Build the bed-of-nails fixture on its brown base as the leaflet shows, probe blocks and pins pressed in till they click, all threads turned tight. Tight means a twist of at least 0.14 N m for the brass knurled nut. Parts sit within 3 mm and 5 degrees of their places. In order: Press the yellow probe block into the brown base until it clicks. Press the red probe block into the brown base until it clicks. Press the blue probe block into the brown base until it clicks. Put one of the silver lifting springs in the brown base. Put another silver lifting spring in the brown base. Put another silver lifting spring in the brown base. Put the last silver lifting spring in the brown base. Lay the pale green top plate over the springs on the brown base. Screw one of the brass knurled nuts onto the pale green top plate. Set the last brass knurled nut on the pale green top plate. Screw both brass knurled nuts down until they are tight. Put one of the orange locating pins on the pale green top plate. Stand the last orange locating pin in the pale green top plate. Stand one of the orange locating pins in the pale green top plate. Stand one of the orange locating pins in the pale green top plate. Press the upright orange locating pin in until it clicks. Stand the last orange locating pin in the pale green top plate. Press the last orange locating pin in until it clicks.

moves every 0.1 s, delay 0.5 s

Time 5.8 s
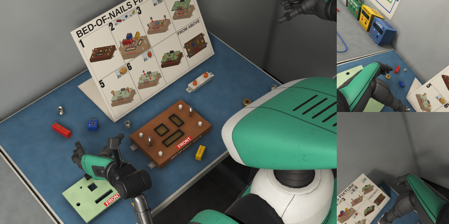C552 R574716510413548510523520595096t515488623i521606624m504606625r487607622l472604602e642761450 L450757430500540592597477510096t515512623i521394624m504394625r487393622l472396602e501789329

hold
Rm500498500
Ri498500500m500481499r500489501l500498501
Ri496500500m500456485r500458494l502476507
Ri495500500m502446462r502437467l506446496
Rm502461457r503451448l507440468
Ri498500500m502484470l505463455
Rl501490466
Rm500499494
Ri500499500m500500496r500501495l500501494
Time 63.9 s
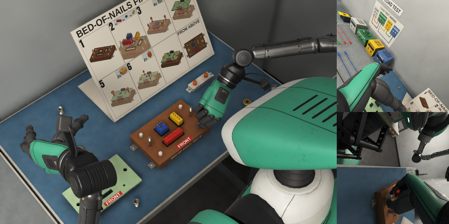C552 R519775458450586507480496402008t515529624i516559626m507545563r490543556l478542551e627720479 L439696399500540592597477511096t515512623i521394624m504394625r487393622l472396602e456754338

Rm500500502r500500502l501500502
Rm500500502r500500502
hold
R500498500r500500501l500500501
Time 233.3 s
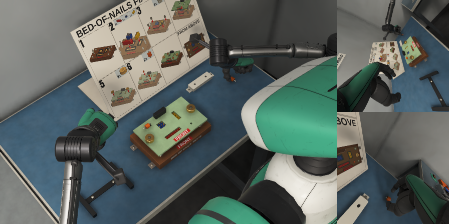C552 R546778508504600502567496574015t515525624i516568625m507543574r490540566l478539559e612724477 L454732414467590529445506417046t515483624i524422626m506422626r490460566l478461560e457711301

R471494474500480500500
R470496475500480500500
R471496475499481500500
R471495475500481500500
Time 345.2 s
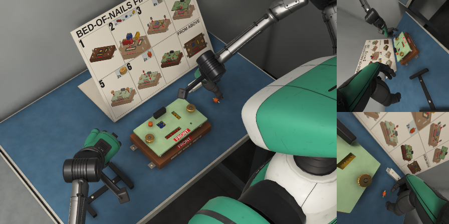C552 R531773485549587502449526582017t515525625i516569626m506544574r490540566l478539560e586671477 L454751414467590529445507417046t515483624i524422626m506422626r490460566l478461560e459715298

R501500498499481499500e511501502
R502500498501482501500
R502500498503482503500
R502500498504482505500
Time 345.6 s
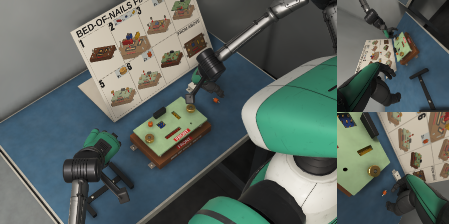C552 R531774485555583510433537564017t515525625i516569626m506544574r490540566l478539560e587670477 L454751414467590529445507417046t515483624i524422626m506422626r490460566l478461560e459715298

R503500498504482506500
R503500498505483507500
R503500499505483507500
R503501499505483507500
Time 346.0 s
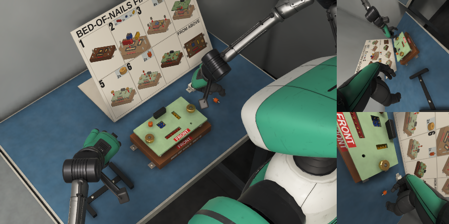C552 R532774485551582525418538543017t515525625i516569626m506544574r490540566l478539560e592670478 L454751414467590529445507417046t515483624i524422626m506422626r490460566l478461560e459715298

R503501499505482506500
R503501499505482506500
R503500499504483507500
R504500499504483507500
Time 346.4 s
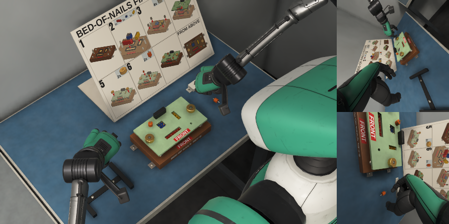C552 R532774484535584542406528522017t515525625i516569626m506544574r490540566l478539560e601671478 L454751414467590529445507417046t515483624i524422626m506422626r490460566l478461560e459715298

R504501500505482506500
R504501501505482506500
R504501501505483507500
R504501501504483507500
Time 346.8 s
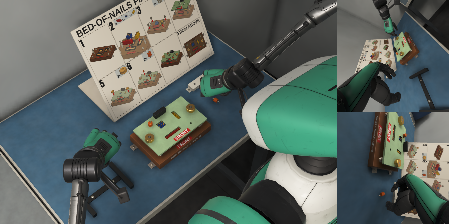C552 R532774484514583555402518498017t515525625i516569626m506544574r490540566l478539560e613675479 L454751414467590529445507417046t515483624i524422626m506422626r490460566l478461560e459715298

R503501501505483506500
R503501501505483506500
R503501501505482506500
R503501501504483506500
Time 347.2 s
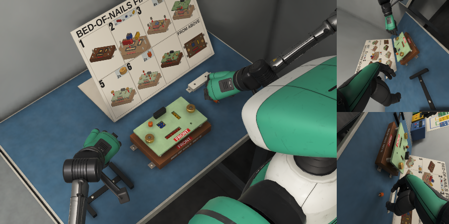C552 R533774484491579561404510473017t515525625i516569626m506544574r490540566l478539560e627682476 L454751414467590529445507417046t515483624i524422626m506422626r490460566l478461560e459715298

R503501501503486505500
R503501501503489504500
R503501501503490504500
R502501501502490504500
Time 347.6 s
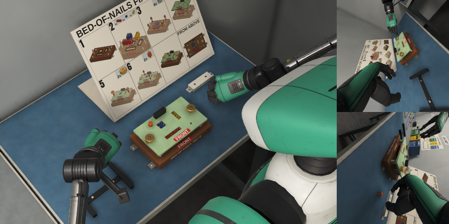C552 R533775484468573561414503450017t515525625i516569626m506544574r490540566l478539560e638689471 L454751414467590529445507417046t515483624i524422626m506422626r490460566l478461560e459715298

R502501501502490503500
R502501501503490503500
R502504501503490504500
R502511501503491504500
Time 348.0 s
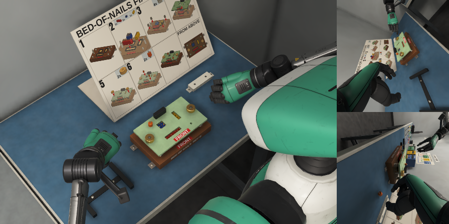C552 R533775484450567556425500433017t515525625i516569626m506544574r490540566l478539560e644695468 L454751414467590529445507417046t515483624i524422626m506422626r490460566l478461560e459715298

R502514500502493503500
R501509500501496501500
hold
hold
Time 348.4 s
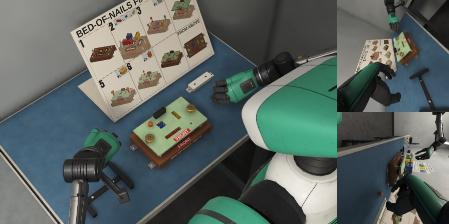C552 R533775484439561550437499423017t515525625i516569626m506544574r490540566l478539560e645698467 L454751414467590529445507417046t515483624i524422626m506422626r490460566l478461560e459715298

R501503500
R501506501
R500505501
R500502500
